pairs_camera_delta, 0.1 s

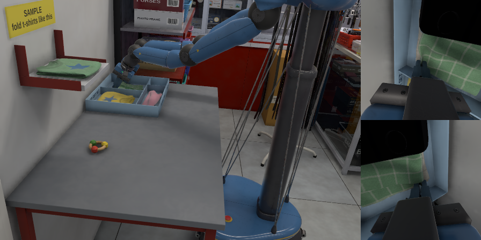R -328 -224 1772, -54 75 37, -84 -52 -17, 8. L -340 -172 1661, -54 72 44, 84 52 17, 4. Base. Camera 1443, 7 -90 -43

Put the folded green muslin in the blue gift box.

R: position x=+0 y=+0 z=+0 grip=+1 | L: position x=+0 y=+1 z=+0 grip=+6 | base forward=+0 left=+0 turn_left=+0.0
